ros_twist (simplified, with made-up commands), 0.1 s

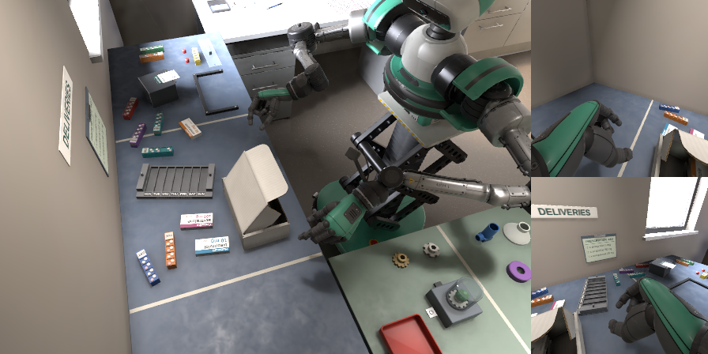R 576 -70 183, 56 32 -76, 65 -74 16, 12, tips 15 28 125, 15 65 126, 7 44 74, -10 40 66, -22 40 59. L 593 314 182, 54 -39 -75, -71 -68 -16, 28, tips 15 -18 126, 16 -79 128, 6 -44 88, -10 -38 74, -21 -37 63. Base. Camera 861 685 922, -24 -58 -78, -93 38 1

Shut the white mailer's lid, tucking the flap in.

right_twist: {linear: {x: 0.000, y: 0.000, z: 0.000}, angular: {x: 0.00, y: 0.00, z: 0.00}}
right_gripper: {position: 0.012}
right_thumb: {thumb_x: 0.000, thumb_y: 0.000, thumb_z: 0.000}
right_index: {index_x: 0.000, index_y: 0.000, index_z: 0.000}
right_middle: {middle_x: 0.000, middle_y: 0.000, middle_z: 0.000}
right_ring: {ring_x: 0.000, ring_y: 0.000, ring_z: 0.000}
right_little: {little_x: 0.000, little_y: 0.000, little_z: 0.000}
left_twist: {linear: {x: 0.000, y: 0.000, z: 0.000}, angular: {x: 0.00, y: 0.00, z: 0.00}}
left_gripper: {position: 0.089}
left_thumb: {thumb_x: 0.002, thumb_y: 0.050, thumb_z: -0.015}
left_index: {index_x: 0.023, index_y: -0.046, index_z: -0.015}
left_middle: {middle_x: 0.004, middle_y: -0.180, middle_z: 0.038}
left_ring: {ring_x: 0.000, ring_y: -0.268, ring_z: 0.077}
left_little: {little_x: -0.038, little_y: -0.281, little_z: 0.102}
cmd_vel: {linear: {x: 0.000, y: 0.000}, angular: {z: 0.00}}
